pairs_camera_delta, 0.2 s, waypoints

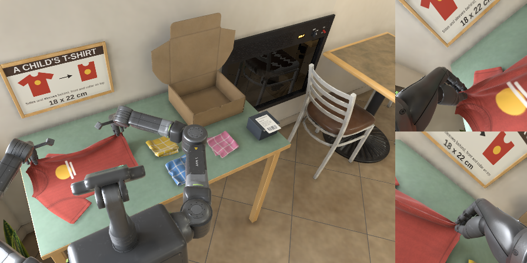R -374 3 1469, -7 66 75, -49 -67 55, 0, tips 15 36 125, 21 51 126, 4 51 126, -13 47 122, -28 49 110. L -683 122 1334, -7 67 74, 49 67 -55, 0, tips 15 -38 126, 22 -52 126, 4 -52 126, -13 -47 122, -27 -49 110. Base. Camera 1157, 4 -70 -71

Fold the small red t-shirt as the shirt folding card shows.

R: position x=+0 y=-5 z=-5 rotation rx=+0.2 ry=-0.2 rz=+0.2 thumb thumb_x=+2 thumb_y=+21 thumb_z=-7 index index_x=-1 index_y=-10 index_z=-4 middle middle_x=+0 middle_y=-6 middle_z=-3 ring ring_x=+0 ring_y=+0 ring_z=+0 little little_x=+0 little_y=+0 little_z=+0 | L: position x=+0 y=-5 z=-5 rotation rx=+0.2 ry=-0.3 rz=+0.2 thumb thumb_x=+2 thumb_y=-23 thumb_z=-9 index index_x=-2 index_y=+13 index_z=-5 middle middle_x=+0 middle_y=+5 middle_z=-2 ring ring_x=+0 ring_y=+0 ring_z=+0 little little_x=+0 little_y=+0 little_z=+0 | base forward=+0 left=+0 turn_left=+0.0
